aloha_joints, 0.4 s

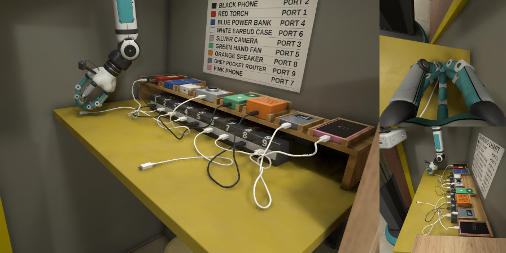R joints -22 74 98 -137 -46 116, 327 244 42, -58 29 -76, 64 74 -20, 12, tips 0 -15 147, 13 -4 146, 8 11 146, -8 11 146, -13 -4 146. Torso joints 964. Base. Camera 27 -681 300, 62 71 -34, 77 -64 5
[-0.391, 1.291, 1.714, -2.384, -0.795, 2.028, 0.08, 0.000, -0.015, 0.147, 0.013, -0.004, 0.146, 0.008, 0.011, 0.146, -0.008, 0.011, 0.146, -0.013, -0.004, 0.146, 0.964, 0.000, 0.000, 0.000]

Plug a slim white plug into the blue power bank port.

[-0.397, 1.286, 1.678, -2.447, -0.826, 2.059, 0.15, 0.000, -0.020, 0.147, 0.019, -0.006, 0.146, 0.011, 0.016, 0.146, -0.011, 0.016, 0.146, -0.018, -0.006, 0.146, 0.964, 0.000, 0.000, 0.000]
